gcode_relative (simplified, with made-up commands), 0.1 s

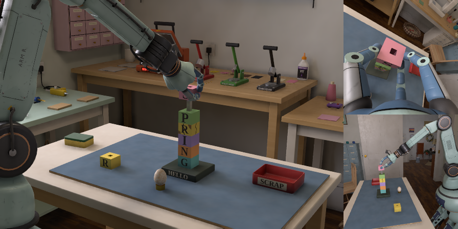R 554 -162 279, 81 -6 -58, -7 -100 0, 35, tips 0 -53 148, 10 6 148, -10 6 148. Base. Camera -663 -801 586, 83 49 -27, 51 -86 1

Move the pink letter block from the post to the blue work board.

G91 G1 X0.2 Y0.5 Z2.2 A0.0 B0.0 C0.0 S20.0
